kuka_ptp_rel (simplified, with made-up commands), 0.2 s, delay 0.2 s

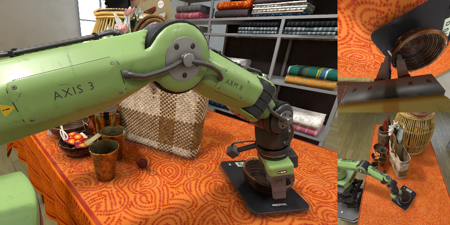R joints 6 67 -2 56 3 36 30, 639 -97 65, 34 -12 -93, 61 79 12, 20. Torso joints 174. Camera 180 -266 405, 52 78 -35, 84 -54 6

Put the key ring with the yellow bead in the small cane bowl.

PTP_REL {A1 -1.47, A2 -6.30, A3 -0.33, A4 7.35, A5 0.89, A6 -0.98, A7 -0.12}
